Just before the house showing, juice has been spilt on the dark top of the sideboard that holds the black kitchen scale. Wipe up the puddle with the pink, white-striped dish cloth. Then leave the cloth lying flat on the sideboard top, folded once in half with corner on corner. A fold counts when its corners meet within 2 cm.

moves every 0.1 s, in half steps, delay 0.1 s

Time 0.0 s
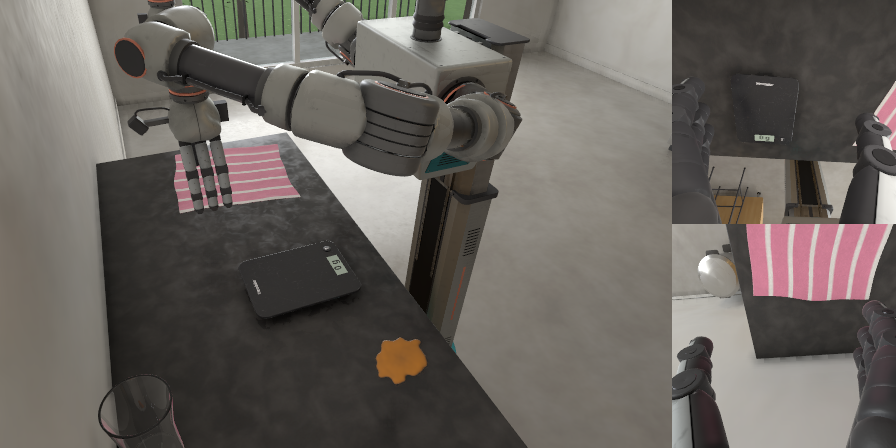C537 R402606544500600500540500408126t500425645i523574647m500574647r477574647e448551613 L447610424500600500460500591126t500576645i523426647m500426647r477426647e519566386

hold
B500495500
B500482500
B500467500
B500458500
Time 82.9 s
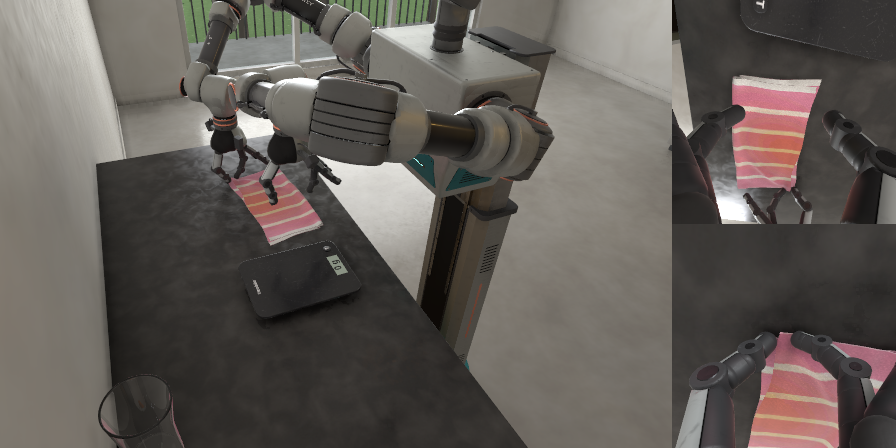C537 R435671526500600500568500573011t500484645i523602629m500514646r477603629e448562590 L481643466502600501414502448070t500545645i523400631m500458646r477398629e508566389

R502504501500500500500i500494505r500494505
Ri500494505r500494505
Rt500504499i500494505r500494505
Ri500493505r500494505
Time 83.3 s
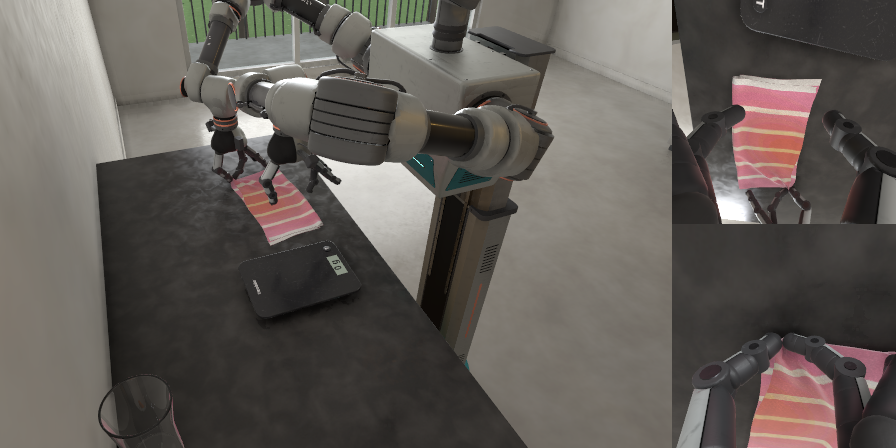C537 R435672526500600500568500573000t500489643i523596634m500506644r477596634e448562590 L481643466502600501414502448070t500545645i523400631m500458646r477398629e508566389

Ri500493504m500495499r500493505
Rt500504499i500493504
Ri500493504
Ri500493504r500498501
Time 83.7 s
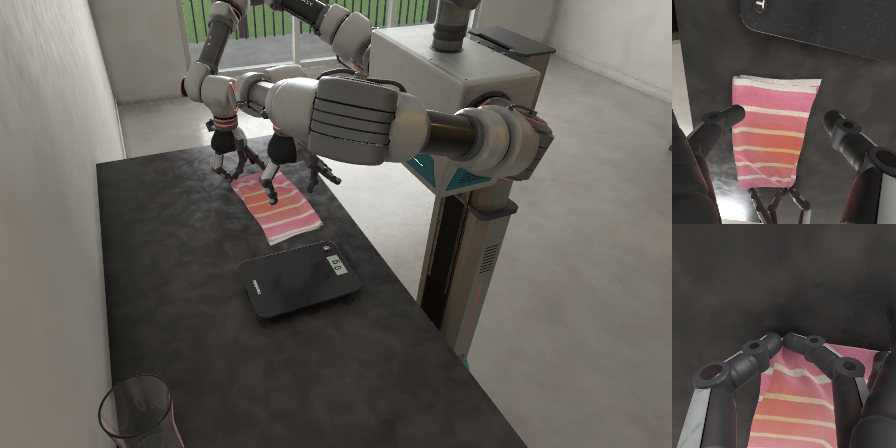C537 R435672526500600500568500573000t500489644i523588639m500506644r477589640e448562590 L481643466502600501414502448070t500545645i523400631m500458646r477398629e508566389

Rm500497499
R499498502t500498500i500502499m500503500r500503498
R499494502t500487501i500513492m500515502r500510493
R500494500t500480501i500516490m500522502r500514489
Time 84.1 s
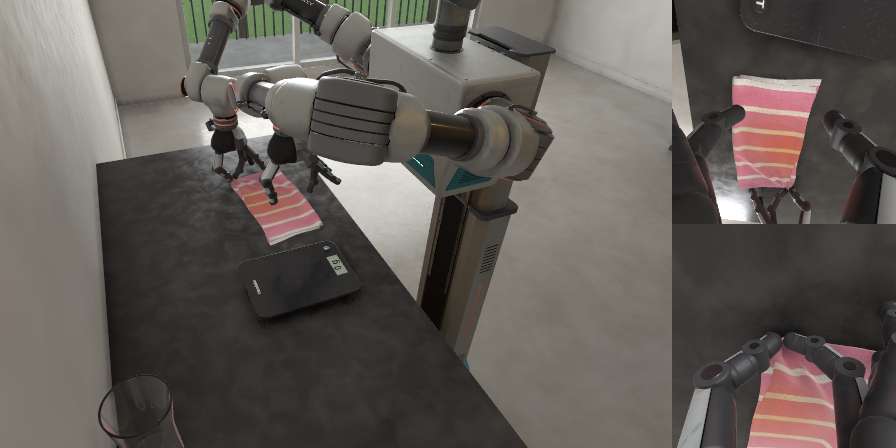C537 R435671526500600500568500573001t500489644i523584642m500508644r477590639e448562590 L481643466502600501414502448070t500545645i523400631m500458646r477398629e508566389

Rt500481501i500513491m500520502
Ri500509493r500504496
Rt500494500r500504496
Rr500503498
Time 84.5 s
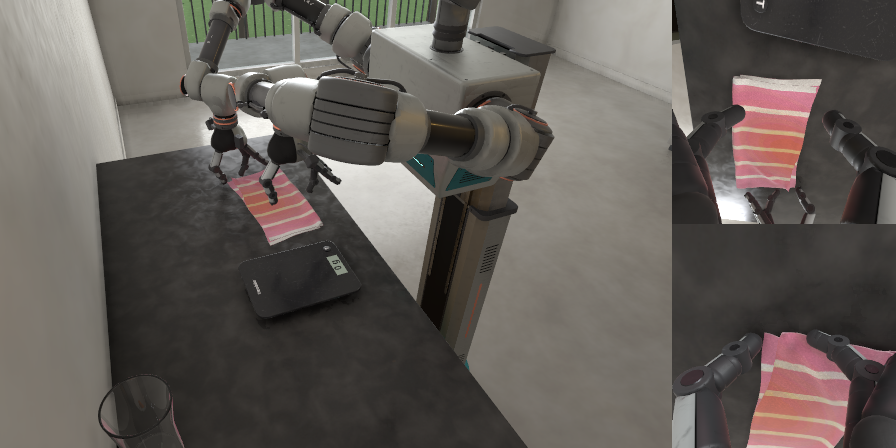C537 R435671526500600500568499573041t500470645i523600631m500529647r477598633e448562590 L481643466502600501414502448070t500545645i523400631m500458646r477398629e508566389

Rr500505495
R500498500i500501499r500504496
Rr500503497
hold
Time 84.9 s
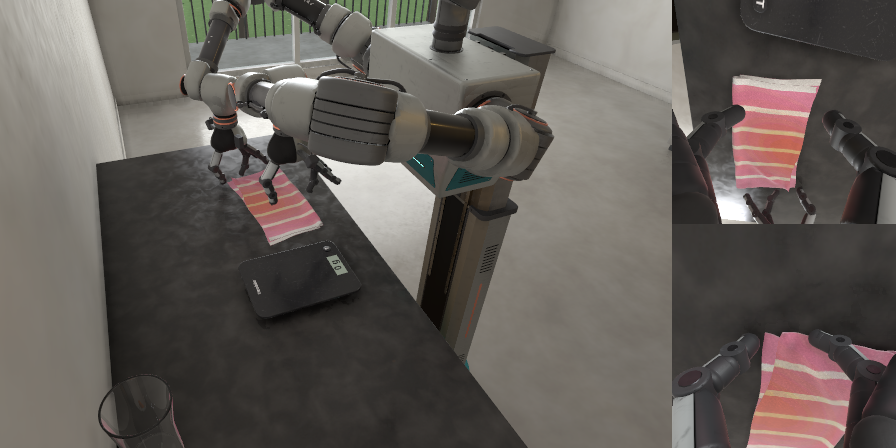C537 R435671526500600500568500573043t500469645i523602629m500530647r477601630e448561590 L481643466502600501414502448070t500545645i523400631m500458646r477398629e508566389

hold
hold
hold
hold
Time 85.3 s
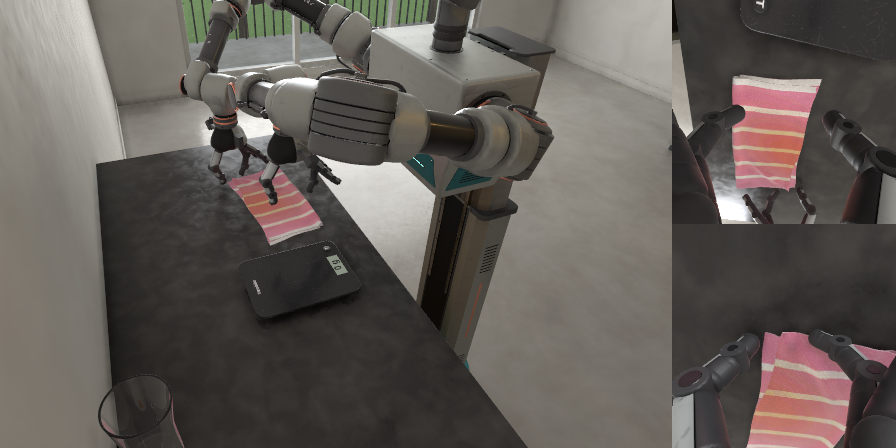C537 R435671526500600500568500573043t500469645i523603629m500530647r477602629e448561590 L481643466502600501414502448070t500545645i523400631m500458646r477398629e508566389

hold
hold
hold
R500498500
